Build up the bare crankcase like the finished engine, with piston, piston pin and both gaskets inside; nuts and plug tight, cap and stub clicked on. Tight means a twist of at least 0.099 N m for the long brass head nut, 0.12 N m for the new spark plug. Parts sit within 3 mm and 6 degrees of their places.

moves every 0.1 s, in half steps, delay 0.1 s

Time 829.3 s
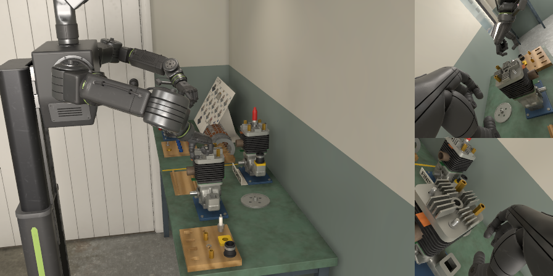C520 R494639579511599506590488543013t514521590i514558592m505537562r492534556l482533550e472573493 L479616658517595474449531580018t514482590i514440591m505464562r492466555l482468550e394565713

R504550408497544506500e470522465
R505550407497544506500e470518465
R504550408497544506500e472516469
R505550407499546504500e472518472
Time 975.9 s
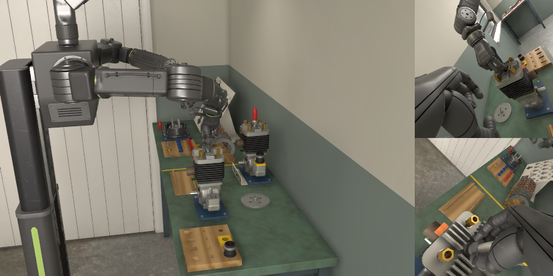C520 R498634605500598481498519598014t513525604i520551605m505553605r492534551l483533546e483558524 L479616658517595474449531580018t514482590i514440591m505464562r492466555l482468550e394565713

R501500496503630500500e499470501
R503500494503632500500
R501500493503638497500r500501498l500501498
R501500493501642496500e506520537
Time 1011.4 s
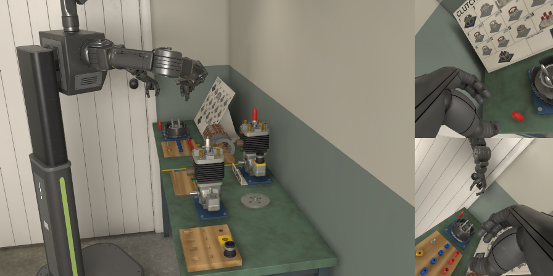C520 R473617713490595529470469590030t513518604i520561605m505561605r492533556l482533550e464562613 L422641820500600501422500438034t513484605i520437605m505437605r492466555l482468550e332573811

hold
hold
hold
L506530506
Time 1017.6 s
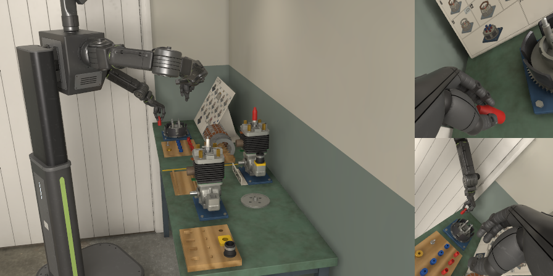C520 R473617713490595529470469590030t513518604i520561605m505561605r492533556l482533550e464562613 L429677828500600500422500438011t513474604i520453605m505448605r492464547l482465543e348592803

L499432479500510500500
L497402460500516500500
L493394445500522500500
L493392431500524500500
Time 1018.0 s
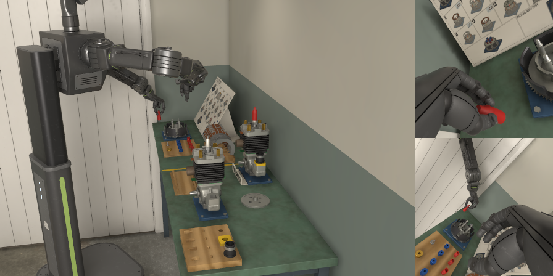C520 R473617713490595529470469590030t513518604i520561605m505561605r492533556l482533550e464562613 L429664823501600500417501444011t513474604i520453605m506448605r492464547l482465543e343584808

L493392425499526501500
L494394421499526501500e476444516
L494396421499528501500e482444513
L494398421499528501500e487446510
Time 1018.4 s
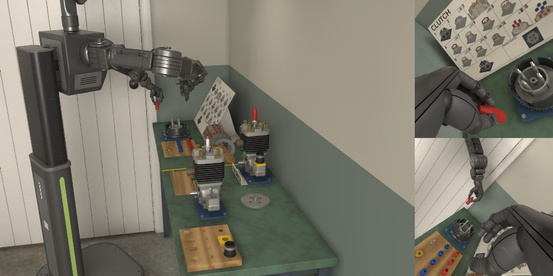C520 R473617713490595529470469590030t513518604i520561605m505561605r492533556l482533550e464562613 L429645810500600501409501458011t513474604i520453605m506448605r492464547l482465543e337574810

L494396421499528501500
L493396419499526501500
L493396419500526500500
L493396419500526500500
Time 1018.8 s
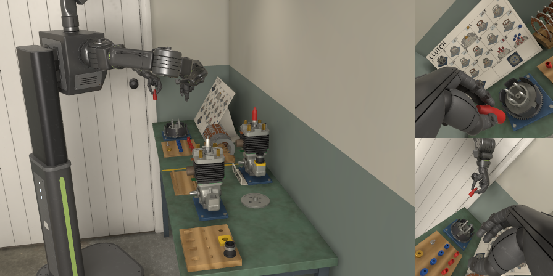C520 R473617713490595529470469590030t513518604i520561605m505561605r492533556l482533550e464562613 L428628797500600501404500472011t513474604i520453605m506448605r492464547l482465543e335566812

L494396421499526501500
L496402425499524501500e513450499
L496412434499522501500
L496440453500516500500
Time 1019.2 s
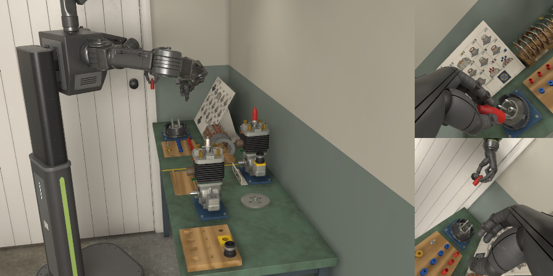C520 R473617713490595529470469590030t513518604i520561605m505561605r492533556l482533550e464562613 L428611784500600501401500486011t513474604i520453605m506448605r492464547l482465543e336558812

hold
hold
hold
hold
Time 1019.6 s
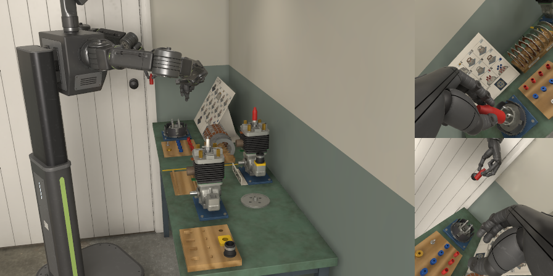C520 R473617713490595529470469590030t513518604i520561605m505561605r492533556l482533550e464562613 L427607781500600501400500490011t513474604i520453605m506448605r492464547l482465543e336556811

hold
hold
B499496497
B498489492
B496480485
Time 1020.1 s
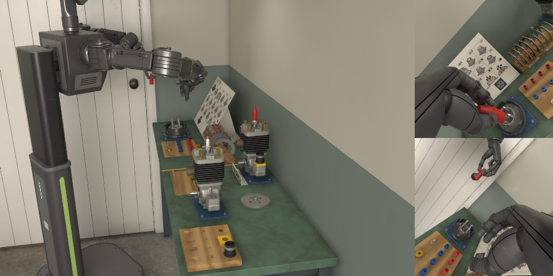C520 R473616712490595529470469591030t513518604i520561605m505561605r492533556l482533550e464562610 L428607780500600500400500491011t513474604i520453605m506448605r492464547l482465543e338556810

L503498492500500500500 B494471479
B492463474
B491456469
B489450464
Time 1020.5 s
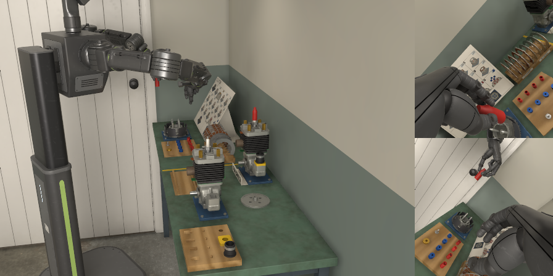C520 R481616693492595530476469592030t513518604i520561605m505561605r492533556l482533550e465562589 L440607764500600500400500497011t513474604i520453605m506448605r492464547l482465543e354556798

L497498497 B488445459
B486441456
B486438454
B485435453
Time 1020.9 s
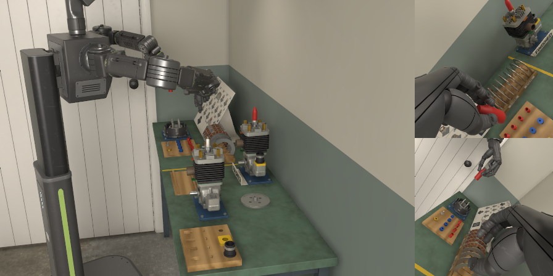C520 R492617657495595530487469594030t513518604i520561605m505561605r492533556l482533550e464562554 L460607732500600500400500509011t513474604i520453605m506448605r492464547l482465543e379556775

B485434452
B484434451
B485436452
B485438454
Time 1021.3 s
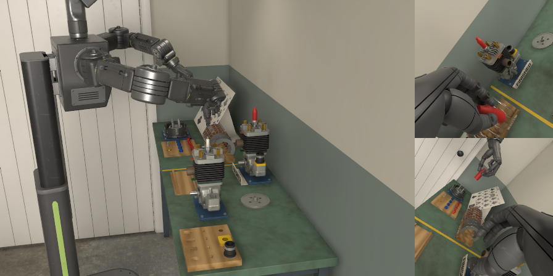C520 R499617612499595531501469595030t513518604i520561605m505561605r492533556l482533550e457562515 L478607690500600500403500522011t513474604i520453605m506448605r492464547l482465543e404556745

B486441457
B488445460
B489450464
B491456468
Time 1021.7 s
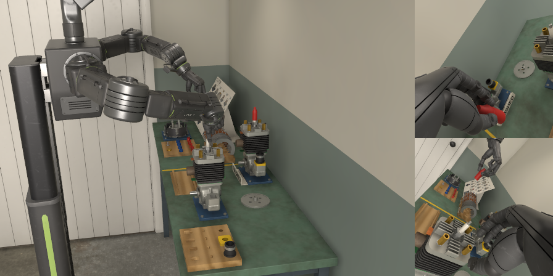C520 R500617572503595531512469594030t513518604i520561605m505561605r492533556l482533550e447562483 L488607653500600500406500534011t513474604i520453605m506448605r492464547l482465543e421556718

B492464473
B494472479
B496480485
B498488491
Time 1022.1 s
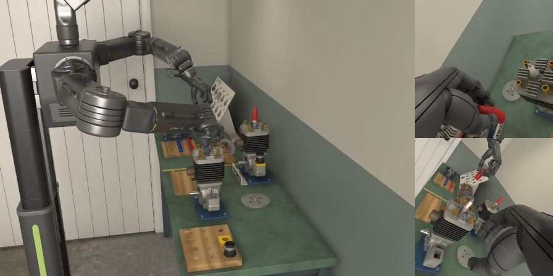C520 R499617549505595531519469593030t513518604i520561605m505561605r492533556l482533550e440562466 L493607630500600500409500541011t513474604i520453605m506448605r492464547l482465543e429556702

hold
hold
hold
hold
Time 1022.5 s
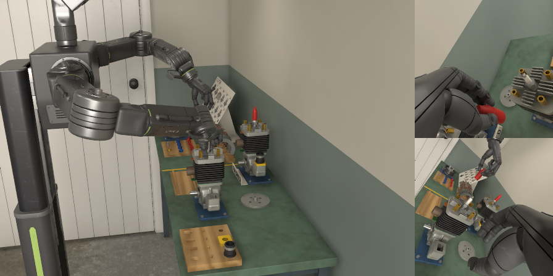C520 R498617546506595530520469593030t513518604i520561605m505561605r492533556l482533550e440562464 L493607628500600500409500542011t513474604i520453605m506448605r492464547l482465543e430556700

hold
L506502460
L513506425501500501500
L520512392503500503500
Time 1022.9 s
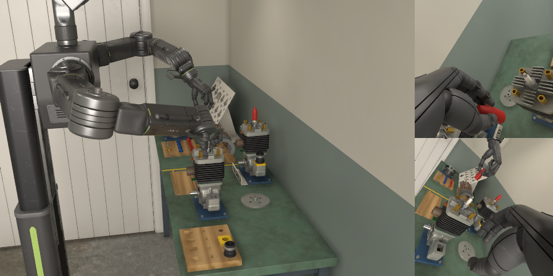C520 R498616546506595530520469593030t513518604i520561605m505561605r492533556l482533550e439562464 L494608625500600500409500542011t513474604i520453605m506448605r492464547l482465543e434557697

L521518385e589502411
L517528401503500500500
L510536428
L504528462
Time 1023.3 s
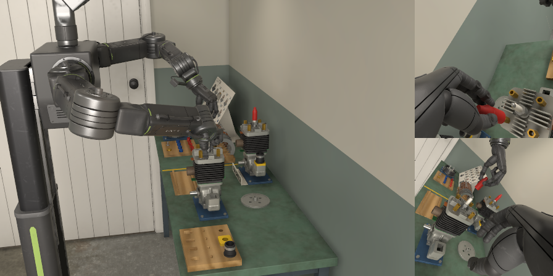C520 R499617546506595530520469593030t513518604i520561605m505561605r492533556l482533550e439562464 L498611606498600502409498542011t513474604i520453605m506448605r492464547l482465543e448558684

L499516487
Lt500486495i499504498m499509496
hold
hold
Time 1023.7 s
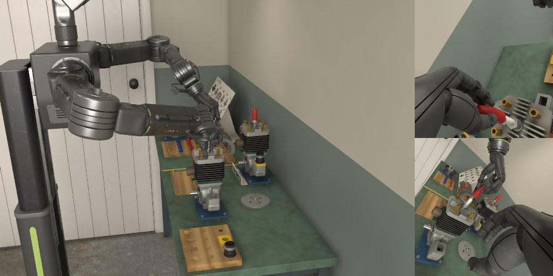C520 R498617546506595530520469593030t513518604i520561605m505561605r492533556l482533550e439562464 L498614603499600502409498542011t513474604i520453605m505448605r492464547l482465543e449559682

hold
hold
hold
hold
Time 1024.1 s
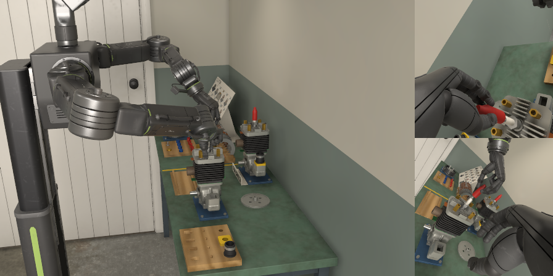C520 R498617546506595530520469593030t513518604i520561605m505561605r492533556l482533550e439562464 L498614603499600502409498542010t513474604i520453605m505448605r492464547l482465543e449559682

R497498503
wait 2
L499502504499500501500
L499504507
L499508507
L499512504
L497516503
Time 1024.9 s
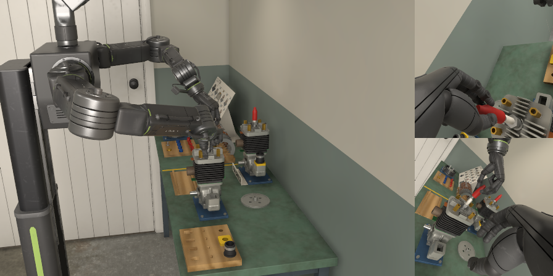C520 R498617546506595530520469593030t513518604i520561605m505561605r492533556l482533550e439562464 L499615604498600502409498542010t513474604i520453605m505448605r492464547l482465543e449560682

L497520500
L497520500
L499520501
L497514503
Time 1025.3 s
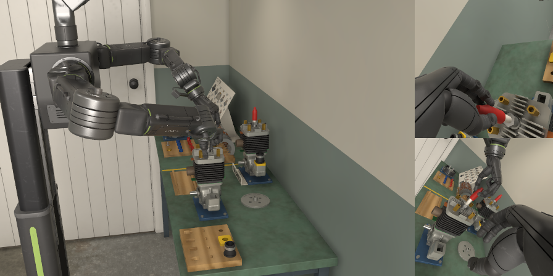C520 R498617546506595530520469593030t513518604i520561605m505561605r492533556l482533550e439562464 L499619604498600502409498542010t513474604i520453605m505448605r492464547l482465543e449562682

hold
hold
hold
L499504501t501482494i499506498m499511495
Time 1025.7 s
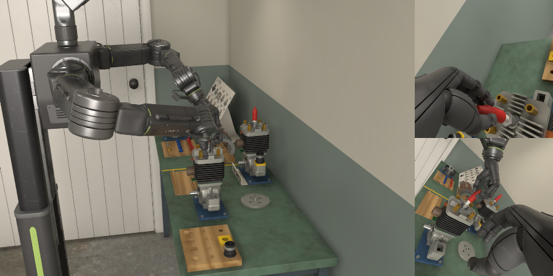C520 R498617546506595530520469593030t513518604i520561605m505561605r492533556l482533550e439562464 L499621604498600502409498542010t513474604i520453605m505448605r492464547l482465543e449563682

L499510501t503470486i497513495m499517491
L497514503t505462478i496517492m499522487
L497516503
L499518504m501523486
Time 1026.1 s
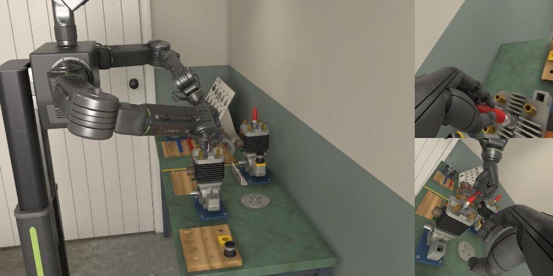C520 R498616546506595530520469593030t513518604i520561605m505561605r492533556l482533550e439562464 L498622604498600502409498542006t513471603i520456604m504448605r492464547l482465543e449564682

L500520503
L501518504
L501520504
L500524506500498503500
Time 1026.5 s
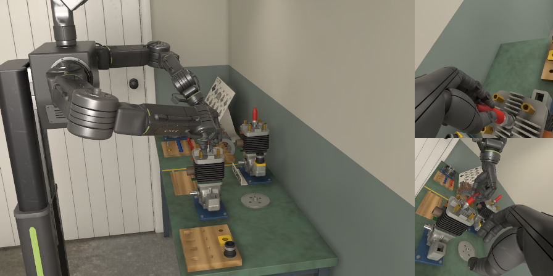C520 R498616546506595530520469593030t513518604i520561605m505561605r492533556l482533550e440562464 L498623603499600501409498542006t514471603i520457604m504448605r492464547l482465543e449565682

L500526506t503464478i497513494
Lt505463477i496516491m500519490
L503524508
hold
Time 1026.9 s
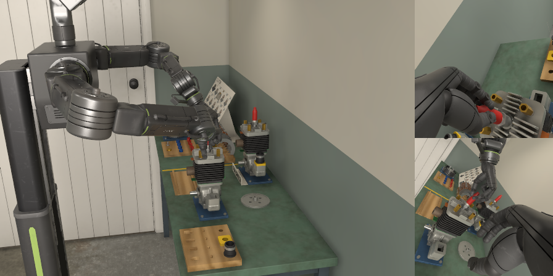C520 R498616546506595530520469593030t513518604i520561605m505561605r492533556l482533550e440562465 L498625603498600501409498542000t516468602i518461602m503449604r492464547l482465543e449566682

Lt503466479i497513493m501520490
Lt501469480i496515492
Lt499475484m501516493
L492510514t499476484i495520490
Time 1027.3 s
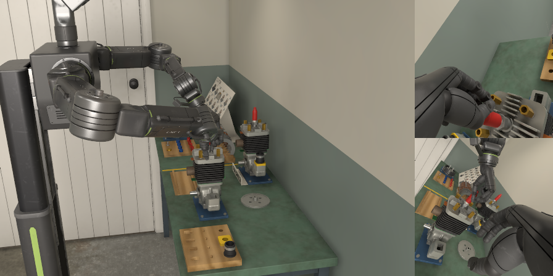C520 R499617546506595531520469593030t513518604i520561605m505561605r492533556l482533550e440562464 L499626602498600501409498542000t520459599i520455605m504455601r492464547l482465543e449567681

L492514514i494521489m500515493
L494516514t499476483i494523488
Li493524488m500516492
Lt499477484m499516492
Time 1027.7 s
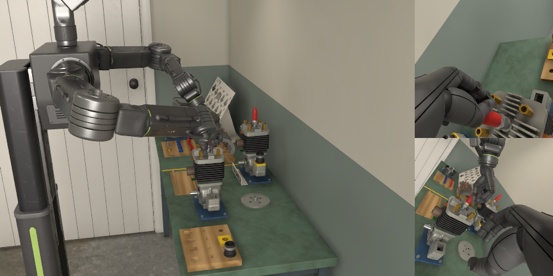C520 R498617546506595531520469593030t513518604i520561605m505561605r492533556l482533550e440562464 L499626602498600501409498542000t520457599i521453606m505456602r492464547l482465543e449567681

Li493525487m499516492
hold
Lt499476483
L492508514i492526487m499516491
L492502514
L493498516m499517491e500494500
L493494516e500492500
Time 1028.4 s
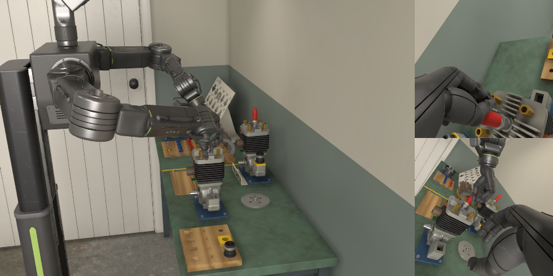C520 R499617546506595531520469593030t513518604i520561605m505561605r492533556l482533550e440562464 L499626602498600502409497542000t520457599i521453607m505456603r492464547l482465543e449567681

Lt499475482e500492500
Li491527486m499517490
Li491528486
Lm499518489
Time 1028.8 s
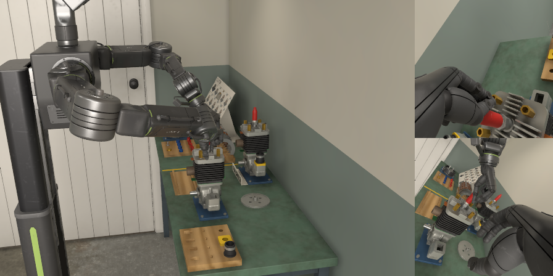C520 R499617546506595531520469593030t513518604i520561605m505561605r492533556l482533550e440562464 L499625602498600502409497542000t519456600i522452607m505456604r492464547l482465543e449565681

Lt499475482
hold
L490498516
Lt500475481m499519488
L492498514
Lt500475481
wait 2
L492496514
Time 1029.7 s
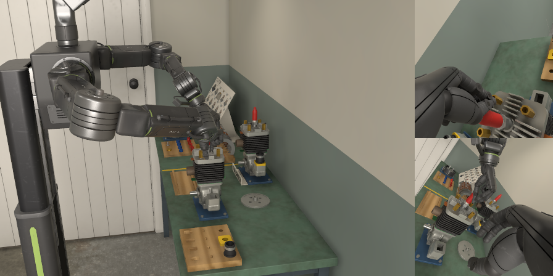C520 R499617546506595531520469593030t513518604i520561605m505561605r492533556l482533550e440562464 L499625602498600502409497541000t518455600i522452607m505456605r492464547l482465543e449565681

hold
hold
Li489529485
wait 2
L494496508t500478484i490525487m499517489
L496496501t497490494i493516493m500510494r500501503l501501503
L497496500t495511503i497502497m500496499r500502507l501503504
L496498501t495524504i499488499m500486500l500501504
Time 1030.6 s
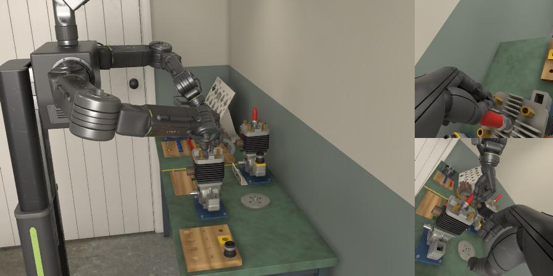C520 R499617546506595530520469593030t513518604i520561605m505561605r492533556l482533550e440562464 L499625602498600502409497541000t517456600i519451607m507456605r492465549l482466544e450565680

Lt495532504i502485499m499479501l500501502
Lt493536503i500487499m499484501l500500501
Lt491533501r500500502l500500501
Lt495514499m499499500l500500501
